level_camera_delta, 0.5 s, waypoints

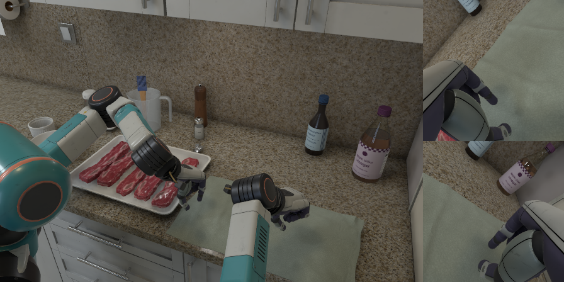R 188 629 626, 20 98 5, 70 -18 69, 5, tips 15 30 122, 15 65 123, 6 36 87, -8 31 78, -19 33 70. L -48 646 718, 1 100 -2, -70 -1 -71, 14, tips 15 -24 122, 15 -70 123, 6 -36 87, -9 -31 78, -18 -32 70. Camera 698, 0 53 85, 100 0 0

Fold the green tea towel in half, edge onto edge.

R379498495493489501509t500494500i499506501m500500500r500500499l500500500 L531494608491483488499t500500499i500500500m500500500r500500499l500500501
